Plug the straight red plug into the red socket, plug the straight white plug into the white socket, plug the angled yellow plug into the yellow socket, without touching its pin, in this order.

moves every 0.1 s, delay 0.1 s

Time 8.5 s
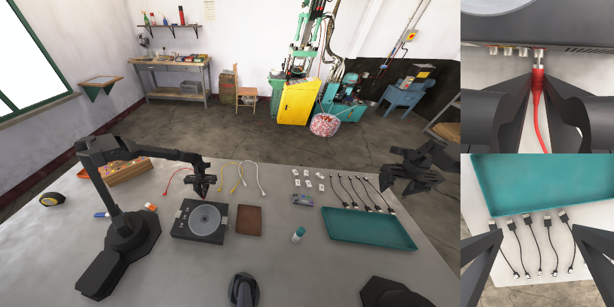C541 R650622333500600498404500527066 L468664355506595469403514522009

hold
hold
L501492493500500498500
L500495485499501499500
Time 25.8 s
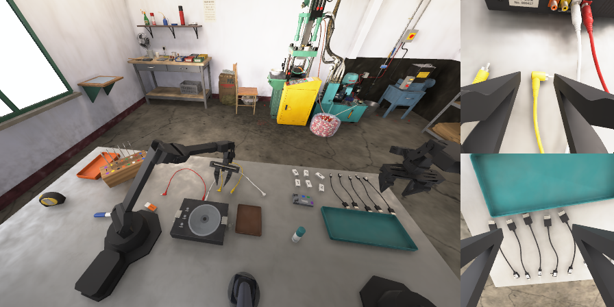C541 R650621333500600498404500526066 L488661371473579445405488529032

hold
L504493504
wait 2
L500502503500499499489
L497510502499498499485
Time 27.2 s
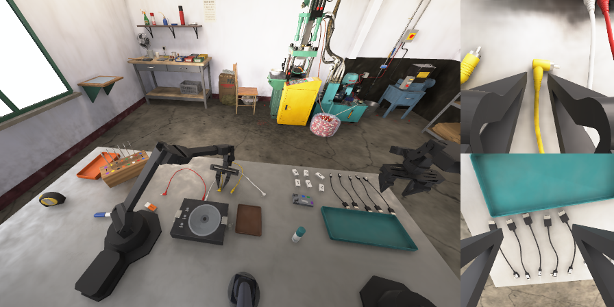C541 R650621333500600498404500526066 L488668372474578443405488527020

hold
hold
L500496501501500499500
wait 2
L500478501
L500461500502499499500
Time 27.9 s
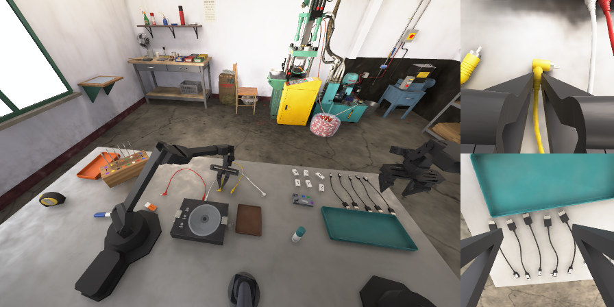C541 R650621333500600498404500526066 L488668372474578443404488527007

L499451498504497501500
L500447498508494503500
L499457496513490508500
L498468494516485513500
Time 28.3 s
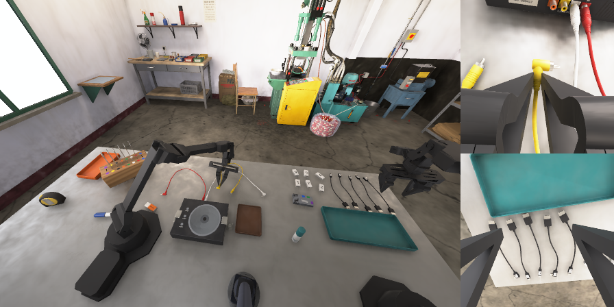C541 R650621333500600498404500526066 L487660371473578443404484524007

L496476492520481516500
L495481492522479517500
L494483493524477517500
L494484493525477516500
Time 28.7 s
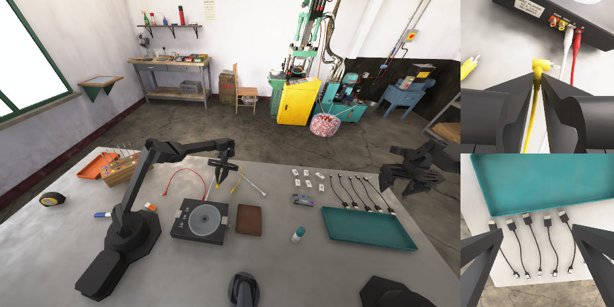C541 R650622333500600498404500526066 L485655369468581451407463500007

L495484494526476515500
L495484494526476514500
L495484493527476512500
L494485493527476511500
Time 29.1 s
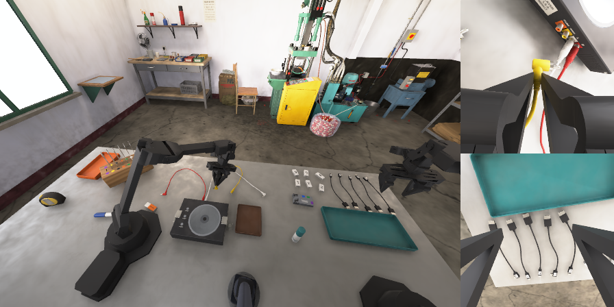C541 R650621333500600498404500526066 L482654367462585464422449464007

L494485493528476509500
L494485494528476508500
L494485494528477506500
L495485494528477505500
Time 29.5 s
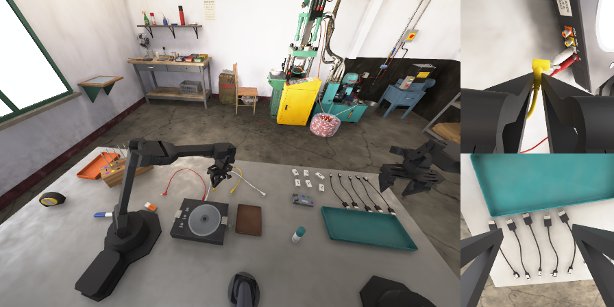C541 R650622333500600498404500526066 L480653365457587477444455431007

L495486493528476503500
L495486493528477502500
L495488493526479500500
L495492493523482499500
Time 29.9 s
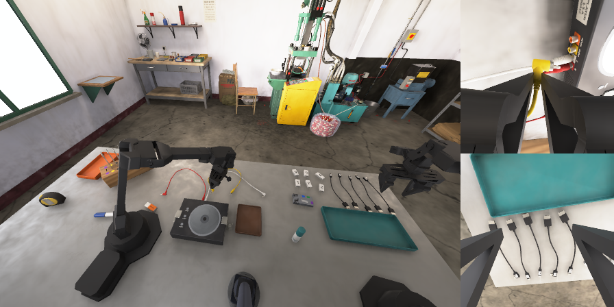C541 R650622333500600498404500526066 L478652363454589492470476408007

L495502492517487499500
L495510491511492500500
L497509493
hold
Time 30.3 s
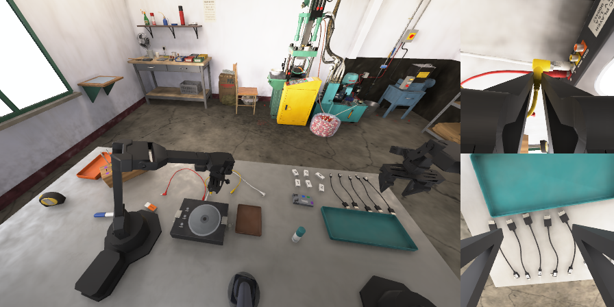C541 R650622333500600498404500526066 L476654360453588501487495401007

hold
hold
L500498498503499492500
L499499496504498486500
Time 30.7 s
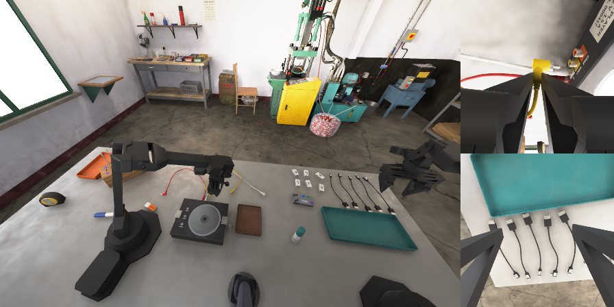C541 R650622333500600498404500526066 L475656359453588502488496401007

L499498494504498484500
L500495493503498486500
L500494495502499490500
hold
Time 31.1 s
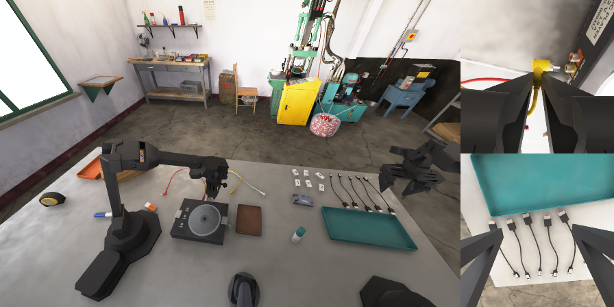C541 R650622333500600498404500526066 L474658357463593504489500401007

L501492499
hold
hold
L501492500500500497500
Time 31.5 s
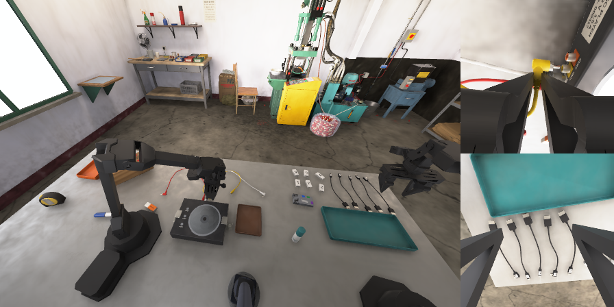C541 R650622333500600498404500526066 L474658356466594504489500401007

L500492499499501497500
L500492497
L500492495
hold
L502492496501500497500
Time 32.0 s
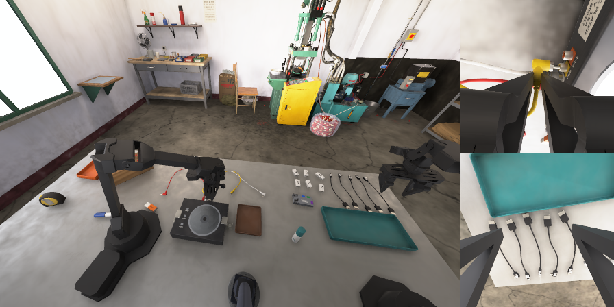C541 R650622333500600498404500526066 L473659356466594503488499401007

hold
hold
L503494492499501498500
L503496485497503499500
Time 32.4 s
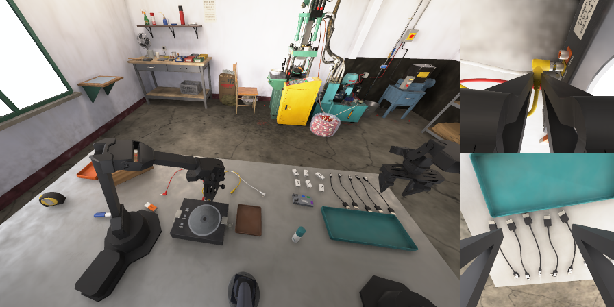C541 R650622333500600498404500526066 L473659355467594503488499401007

L503498477494505500500
L504500469491507501500
L504501464489508501500
L504502461489508502500
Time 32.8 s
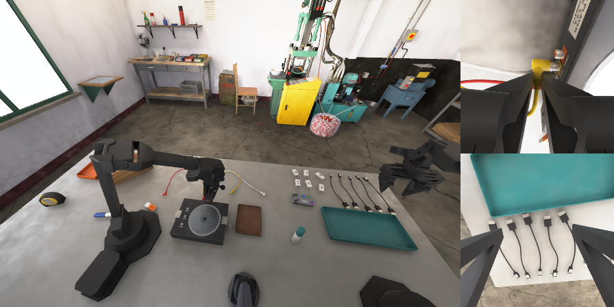C541 R650622333500600498404500526066 L473659354467594501486496401007

L504502461
hold
hold
L505500478497502500500
L504497491503498498500
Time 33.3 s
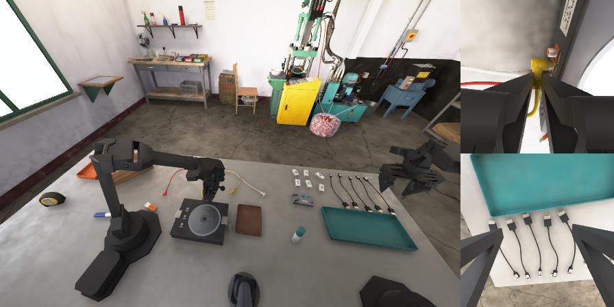C541 R650622333500600498404500526066 L473659353466594499484493401007

L504495501507496497500
L503493510509495497500
L503493512508497497500
hold
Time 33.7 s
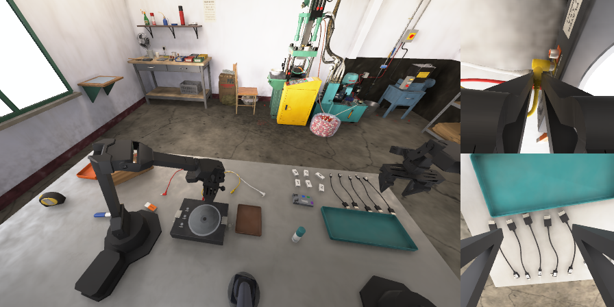C541 R650622333500600498404500526066 L473659353466594502488498401007

hold
L502493507502500497510
L502494503501500497506
L503494502500501497500
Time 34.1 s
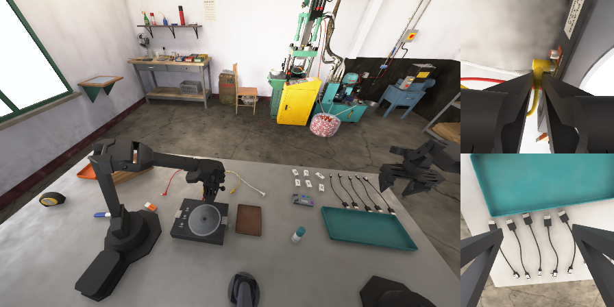C541 R650622333500600498404500526066 L473659353466594504488500401012

L503492501500501497500
L506484502
L509475503501500496510
L513465505
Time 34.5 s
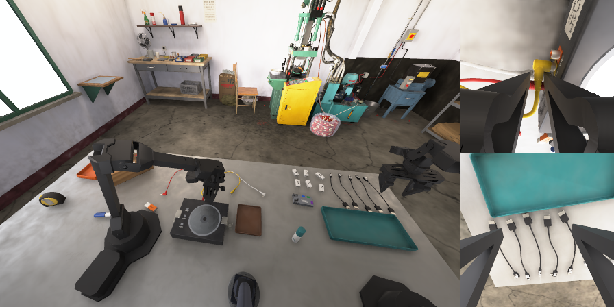C541 R650622333500600498404500526066 L473658353466594503488498401013

L516458506502500495529
L517451508
L517447509502501496534
L518446510501501497500
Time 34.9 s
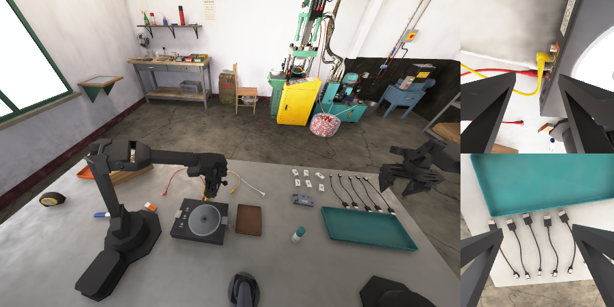C541 R650622333500600498404500526066 L477647354467594503488499401050

L517449510500500498500
L513461508
hold
hold
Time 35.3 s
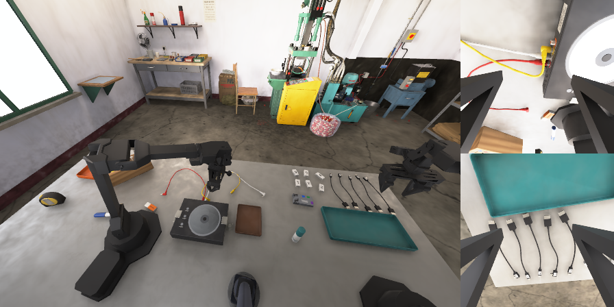C541 R650622333500600498404500526066 L480637356467594502488498401066

hold
hold
hold
hold
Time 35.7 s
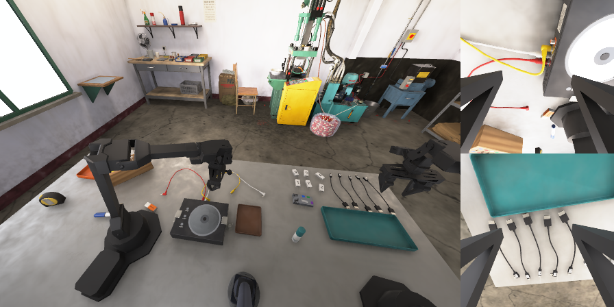C541 R650622333500600498404500526066 L480636356466594502488498401066

hold
hold
hold
hold
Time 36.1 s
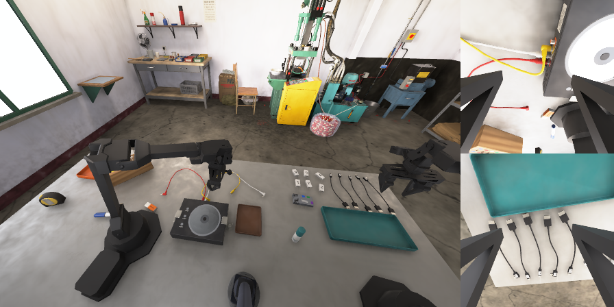C541 R650622333500600498404500526066 L480636356466594502488498401066

done
